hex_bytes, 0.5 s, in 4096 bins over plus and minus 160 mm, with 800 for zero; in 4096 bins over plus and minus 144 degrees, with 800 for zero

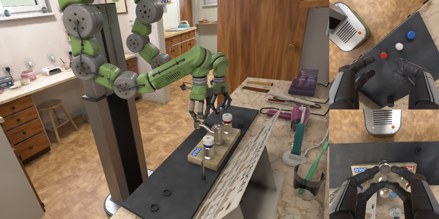R 109 443 820, 0 100 1, 57 0 82, 23, tips 19 -17 146, 18 22 146, -18 6 142, -18 -4 142. L 245 537 1074, 0 100 0, 96 0 26, 42, tips 18 29 146, 18 -29 146, -18 -29 147, -18 29 146. Base. Camera 593, -4 43 90, 99 10 0

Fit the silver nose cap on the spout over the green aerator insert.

8077E0854800800800EE7800800800800800800800800800800800800800800800800800800AB8800800800800800800800800800800800800800800800
